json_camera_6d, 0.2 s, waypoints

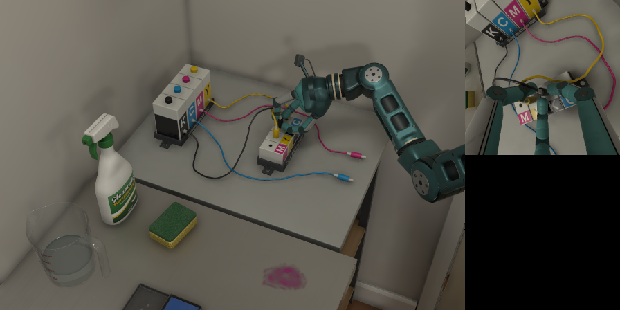R 122 -87 1545, -58 42 70, 82 30 49, 19, tips 0 -19 151, 15 8 150, -15 9 151. Base. Camera 1960, -2 -71 -70
{"arm": {"position": [0.122, -0.087, 1.545], "rotation": [0.005, -0.854, 0.521, 0.816, 0.304, 0.491], "gripper": 0.019, "thumb": [0.000, -0.019, 0.151], "index": [0.015, 0.008, 0.150], "middle": [-0.015, 0.009, 0.151]}, "base": [0.000, 0.000, 0.000]}

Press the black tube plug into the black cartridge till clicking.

{"arm": {"position": [0.121, -0.090, 1.544], "rotation": [-0.029, -0.823, 0.568, 0.897, 0.229, 0.378], "gripper": 0.027, "thumb": [0.000, -0.022, 0.153], "index": [0.019, 0.010, 0.152], "middle": [-0.018, 0.011, 0.152]}, "base": [0.000, 0.000, -0.001]}
